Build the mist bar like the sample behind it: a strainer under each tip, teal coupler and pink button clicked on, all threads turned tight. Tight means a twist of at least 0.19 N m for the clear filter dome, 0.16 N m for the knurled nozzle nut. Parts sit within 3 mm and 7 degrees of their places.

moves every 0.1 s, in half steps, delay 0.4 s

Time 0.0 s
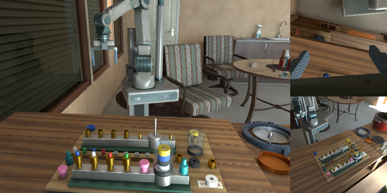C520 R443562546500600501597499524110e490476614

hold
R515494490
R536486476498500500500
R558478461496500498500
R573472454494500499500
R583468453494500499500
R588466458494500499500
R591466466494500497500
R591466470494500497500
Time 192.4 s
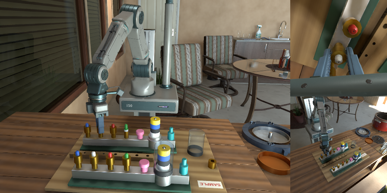C520 R454607439500600501532500405027e482498506

R501500502500610500500
R501500502500610500500
R501500502500612500500
R501500502500610500500
R501500502500610500500
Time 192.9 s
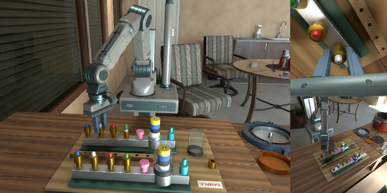C520 R454607439500600500435500424027e491500503

R501500502500610500500
R501500502500604500500e539522484
R501500502500586500500e544528482
R501500502500562500500e544530482
R502500499500534500500
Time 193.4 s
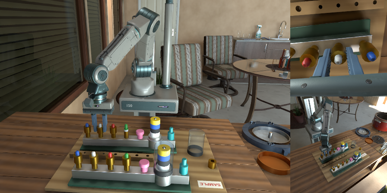C520 R454607439500600500401500516027e500504500

hold
hold
R500500500500500500512
hold
hold
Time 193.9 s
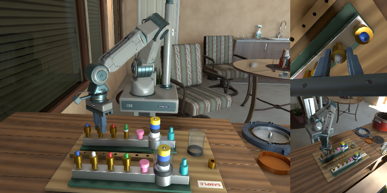C520 R454607439500600500426500567026e510510496

hold
R500494500
R500470500e510496507
R504446498500496500500e520494511
R523434494500478500500e531492514
R546438485500454500500e531484523
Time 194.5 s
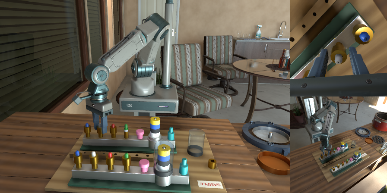C520 R454607439500600500426500567038e510510496

R571456478500430500500e524478529
R589476473500412500500
R596486469500404500500
R599488470500404500500
R599484470500404500500
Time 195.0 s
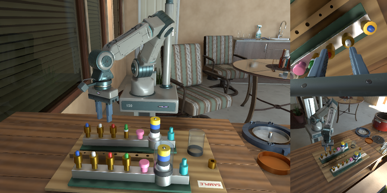C520 R463592436500600500409500540038e517506501

R599484470500404500500
R596486469500404500500
R596490469500404500500
R598498468500402500500
R598508468500404500500
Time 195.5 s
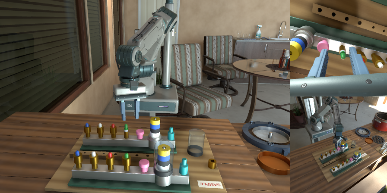C520 R487589429500600500408500461038e520502506

R596520469500406500500
R594526470500406500500
R594526470500406500500
R594526470499406498500
R595528472499406498500
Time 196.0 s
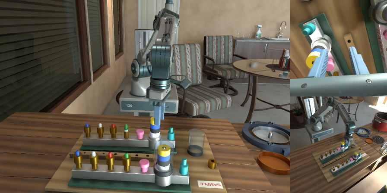C520 R514588420499600500474500403038e522504505

R593530473500408500500
R589538473500412500500
R581552474500420500500
R562566481500438500500
R543572489500458500500
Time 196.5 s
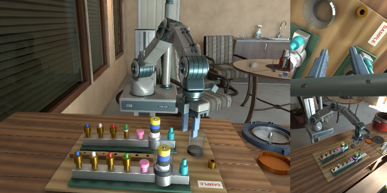C520 R539596412500600500559500419038e526514498

R525558493499474498500
R515536495499484498500
R505514498
R502504499
hold
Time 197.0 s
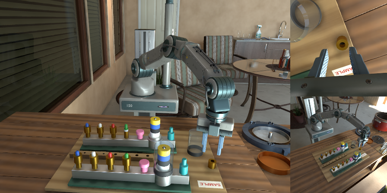C520 R557612407499600501594501466038e531531489

hold
R498518501
R498536501
R500542500
R502532499
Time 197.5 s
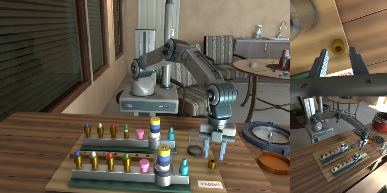C520 R558615407500600500595500470038e532534488

R500516500
hold
hold
R500500500500500500485
hold
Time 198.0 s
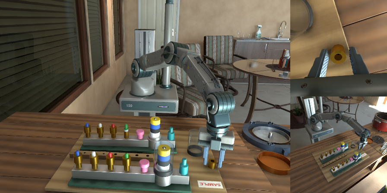C520 R558623407500600500595500470038e532537487

hold
hold
hold
hold
R489478505500486500500
